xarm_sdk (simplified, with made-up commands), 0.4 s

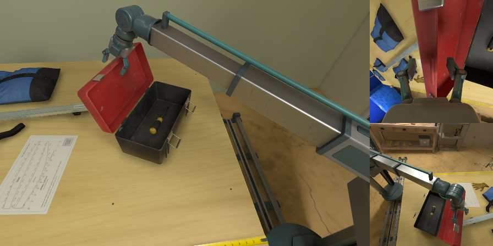R 1118 -166 308, 47 2 -88, -88 -4 -47, 70. Base. Camera 611 403 775, 21 -63 -75, -93 -37 5
arm.set_servo_cartesian([1117.9, -166.5, 308.4, -151.7, 0.2, -87.5])
arm.set_gripper_position(620)
base.move(0.0, 0.0, 0.0)

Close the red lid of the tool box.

arm.set_servo_cartesian([1117.5, -167.1, 280.3, -149.6, 0.1, -87.5])
base.move(-0.1, 0.1, 0.0)
